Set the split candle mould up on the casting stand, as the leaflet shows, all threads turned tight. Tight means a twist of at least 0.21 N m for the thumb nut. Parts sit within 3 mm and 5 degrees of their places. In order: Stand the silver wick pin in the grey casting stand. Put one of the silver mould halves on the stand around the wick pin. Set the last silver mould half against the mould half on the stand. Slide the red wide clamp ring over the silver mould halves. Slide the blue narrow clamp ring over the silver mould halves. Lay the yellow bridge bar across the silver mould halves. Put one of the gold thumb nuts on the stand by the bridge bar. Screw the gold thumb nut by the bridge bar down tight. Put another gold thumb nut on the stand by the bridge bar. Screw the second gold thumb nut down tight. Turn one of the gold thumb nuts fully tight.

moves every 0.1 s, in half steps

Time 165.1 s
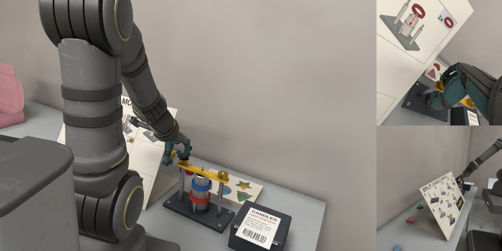C521 R499594420501600500573499568021t515517590i514565592m505537562e470500339

R542502456t499499501
R551502481
R554500521i500493499
R531500547i500498500
R496500550
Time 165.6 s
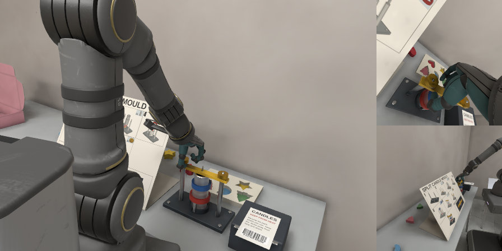C521 R509594419500600499573500568021t514516591i514561591m505537562e472500340

R469498546i500501500
R458498545
R449498521
R449500490t508504498
R475500459
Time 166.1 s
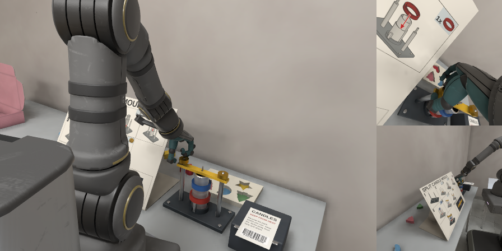C521 R500594424501600499573500568022t514516591i514562591m505537562e472500343

R507498451t500501499
R531500454t499500500
R542502456
R552502480i499494499
R554500521i499493499
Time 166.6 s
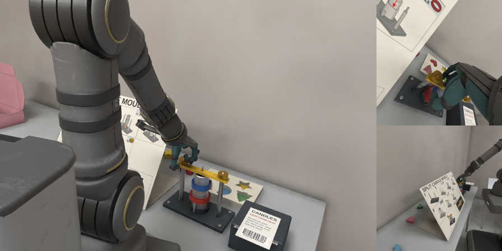C521 R505594415500600500573500568022t514516590i514564591m505537562e470500335

R531500547i500498500
R496500550
R469500546i500501500
R458498545t502501500
R449498521t506502500
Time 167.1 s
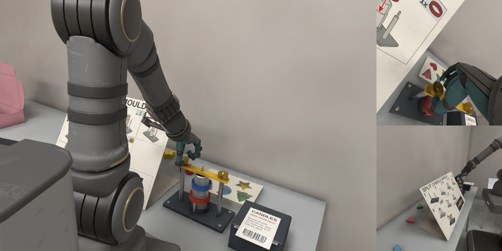C521 R505594423500600499573500568024t507513592i514562591m505537562e472500343

R447500491t508504499
R475502459
R507498451t501500499
R532500455t499500500
R542502456
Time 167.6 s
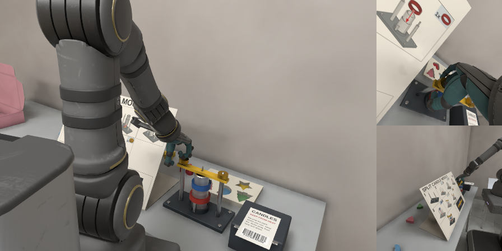C521 R501594419501600500573500568024t514516590i514568592m505537562e470500337

R552500480i499494499
R556500519i500493499
R531500547i500498500
R496502550
R469500546i500501500
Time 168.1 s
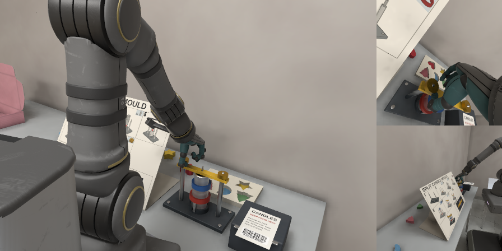C521 R508594421500600499573501568021t511515591i514562591m505537562e472500342

R458498545
R446498521
R445500492t509504498
R474502460t505502498
R509498450t501500499
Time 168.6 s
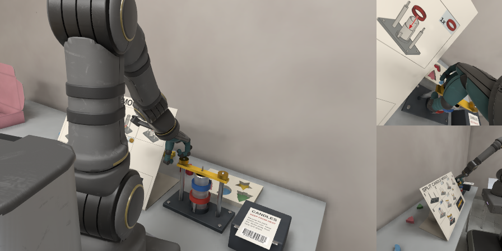C521 R498594422501600500573500568021t514516590i514562591m505537562e471500340

R532498452
R544502454t499500501
R552502480i499494499
R554500521i500493499
R531500547i500498500
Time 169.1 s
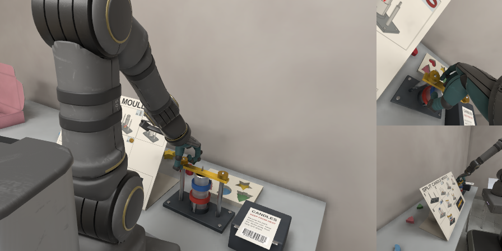C521 R507594417500600499573500568021t514516591i514563591m505537562e471500337

R496500550
R469498546i500501500
R458498545
R449498521t506502499
R447500491t508504498
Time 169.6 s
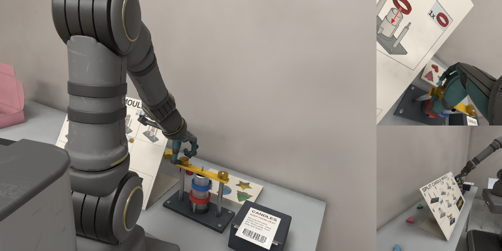C521 R502594425501600500573500568023t512514592i514562591m505537562e472500344

R475502459
R507498451t500501500
R534500454t499500500e501502460
R540502452
R525502460i499494499
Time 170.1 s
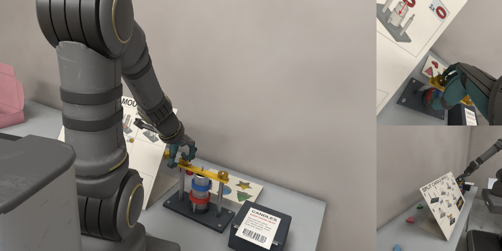C521 R503594417500600499573500568023t514517590i514567592m505537562e471500335

R511500477i500493499
Ri500498500
hold
Ri500501500
R506498505
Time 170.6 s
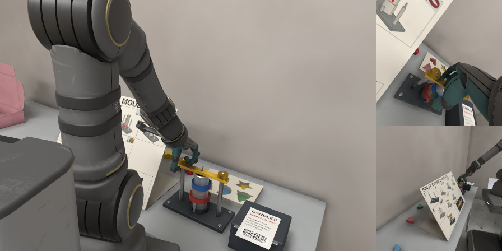C521 R504594414501600499573500568021t514516590i514562591m505537562e471500333

R527498525
R544500545
R527502555
R494502551
R468498548
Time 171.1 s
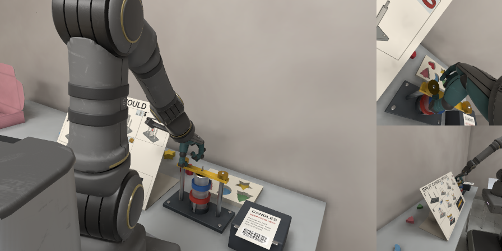C521 R508594421500600499574501568021t509516590i514562591m505537562e473500342

R458498545
R446498524t507501500
R444498493
R473502462t506503498
R507498448t502501499
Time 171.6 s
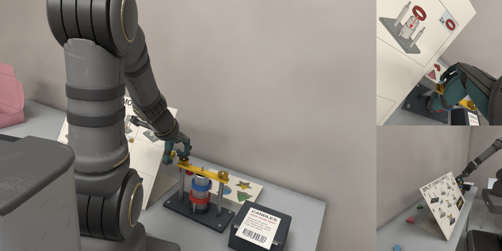C521 R499594421501600500573500568021t514516590i514563591m505537562e472500340

R532500452t501500500
R543502457t499500501
R553500482i499494499
R554500521t499500500i500494499
R531500547i500498500
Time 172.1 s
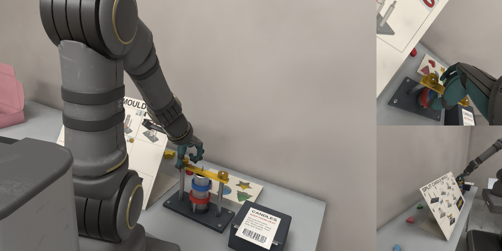C521 R508594418500600499573500568021t514516591i514562591m505537562e472500337

R496502550i500500501
R469498546i500501500
R458498545
R446498521
R444500493t510504498
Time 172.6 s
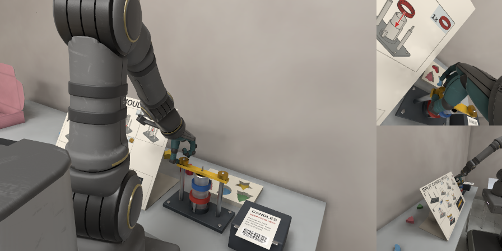C521 R501594425500600499573500568022t512515591i514563591m505537562e473500344

R473502462t507503498
R507498451t502501499
R531498454t500500501
R543500457t498499501
R553500482i499494499
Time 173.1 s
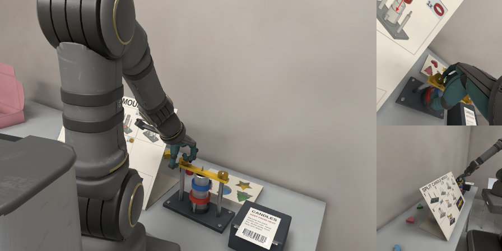C521 R504594416500600499573500568022t514516591i514566592m505537562e472500336

R554500521i500493499
R531500547i500498500
R496502550
R469500546
R463498548i500501500
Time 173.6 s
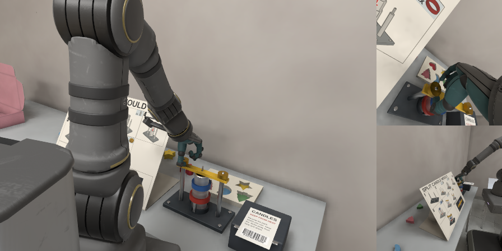C521 R506594422500600499573500568024t505513591i514562591m505537562e473500342

R471500545t507503499
hold
Rt506506497
Rt502502499
Rt500499500
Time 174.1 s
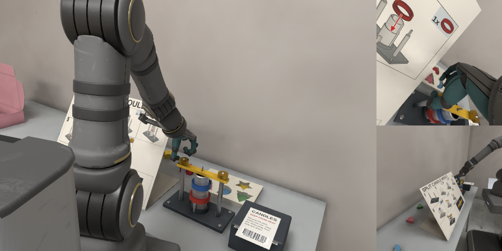C521 R503594428501600499573500568020t515517590i514563591m505537562e473500346

Rt498499501
hold
R495498493
R483498483
R485498469
R504500460
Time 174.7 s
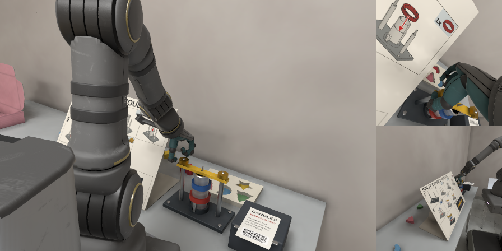C521 R501594425501600499573500568021t514516591i514563591m505537562e473500343

R525500460
R536500467
R534500476
R531500485
R525500494
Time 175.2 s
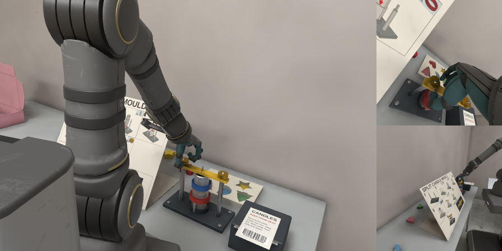C521 R507594418500600500573500568021t514516591i514563591m505537562e472500338

R520500503
R511500512
R497500517
R488500518
R483500517
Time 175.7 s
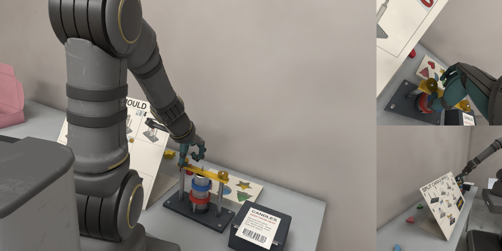C521 R508594420500600499573500568021t513516591i514563591m505537562e473500340

R486500515
hold
Rt504500500
Rt505500499
Rt506500499
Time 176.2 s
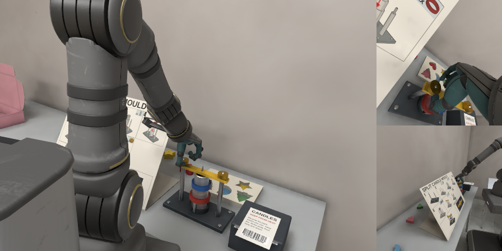C521 R507594421500600499573500568022t510515591i514563591m505537562e473500341

Rt507501499
R495498503
R489498495t507502499
R484498492
R485500496
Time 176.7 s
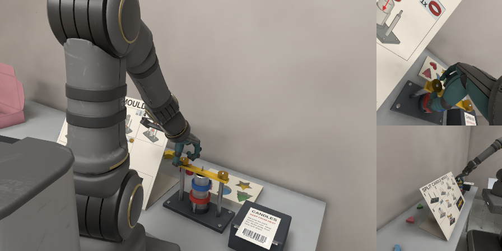C521 R505594420500600500573500568022t516516590i514563591m505537562e472500340

R490500503t501501500
Rt497500500
Rt496500501
hold
hold
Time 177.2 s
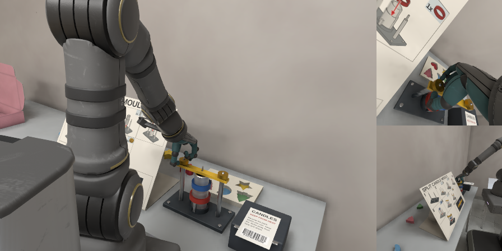C521 R504594420501600499573500568021t514517590i514563591m505537562e472500340

R503500498
R508500494
R515500490
R520500486
R524500488
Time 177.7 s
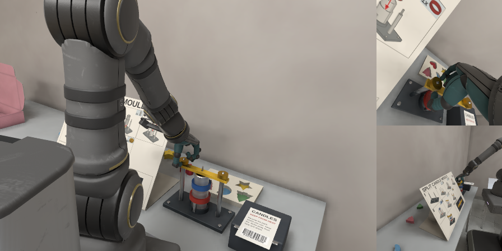C521 R506594419501600499573500568021t514517591i514563591m505537562e472500338

R524500493
R523500501
R516500508
R503500515
R493500517
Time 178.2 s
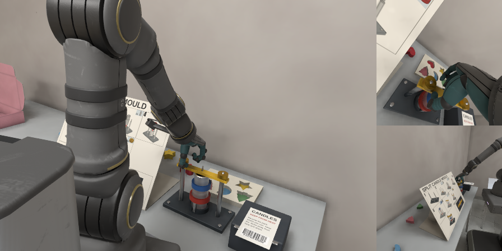C521 R509594419500600499573500568021t514517591i514563591m505537562e473500340

R486500518
R484500516
R488500514
hold
Rt505500499
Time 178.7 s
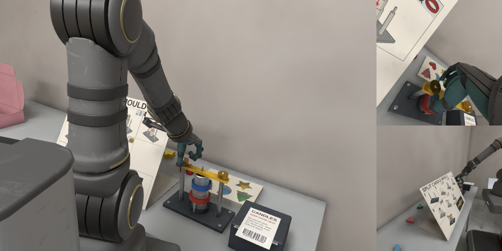C521 R507594421500600499573500568021t510516591i514563591m505537562e473500341

Rt506500499
Rt507500499
hold
R493498500t507501499
R485500493t507502499
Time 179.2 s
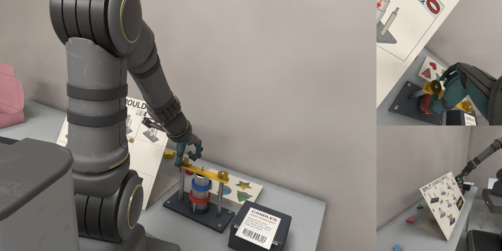C521 R506594421500600499573500568023t512514591i514563591m505537562e473500341

R484500494
R486500500t503502499
Rt498501500
Rt496500501
hold
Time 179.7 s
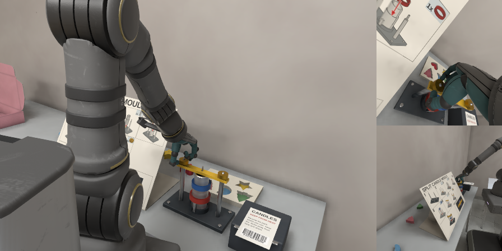C521 R504594421501600499573500568021t516517590i514563591m505537562e472500340

hold
R513500491
R523500484t499500500
R529500482
R527500490
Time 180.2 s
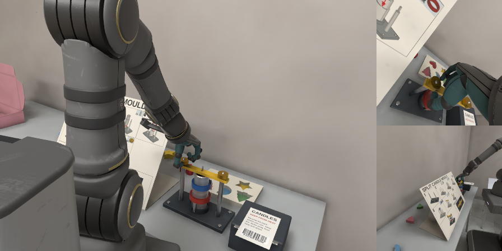C521 R506594418500600499573500568021t514516591i514563591m505537562e472500338

R523500501
R517500507
R505500514
R492498516
R484498519
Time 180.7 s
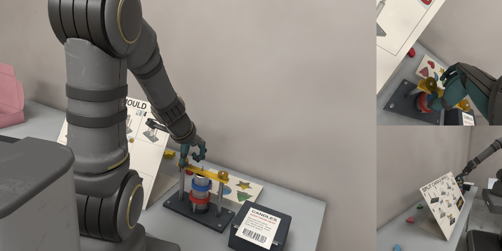C521 R509594420500600499573500568021t514516591i514563591m505537562e473500340

R482500516
R481500504
R481500494t504500500
R492500486
R508500484t503500500
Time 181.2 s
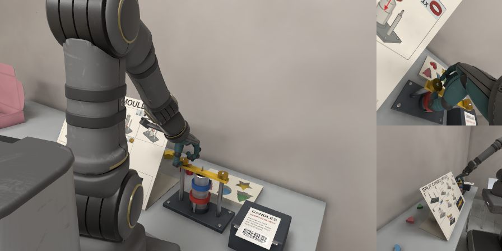C521 R505594420501600499573500568021t514516591i514563591m505537562e472500339

R520500486t501500500
R524500493t499500500
R523500501
R516500508
R503500515
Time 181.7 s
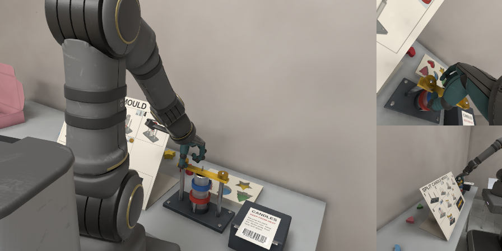C521 R509594418500600499573500568021t514516591i514563591m505537562e473500339

R492500516
R486498518
R484500516
R488500514
Rt504500500
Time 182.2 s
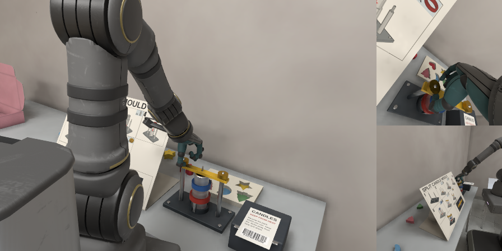C521 R507594421500600499573500568022t510516591i514563591m505537562e473500341

hold
Rt506501499
hold
Rt506502499
R496498501t506502499
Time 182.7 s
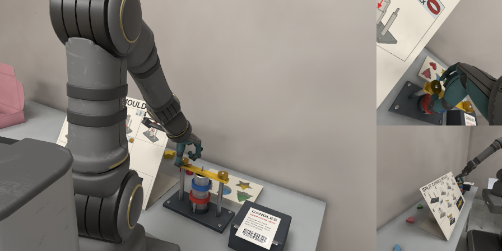C521 R506594421500600499573500568023t512515591i514563591m505537562e473500341

R490498493
R495500486t506503499
R506500484
R517500486t499501500
R523500491t497499500
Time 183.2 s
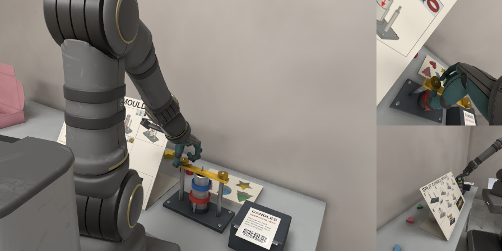C521 R506594419500600500573500568020t518517590i514563591m505537562e472500338

R523500498t496499500
R519500506
R506500513
R493500517
R486500518t500500501
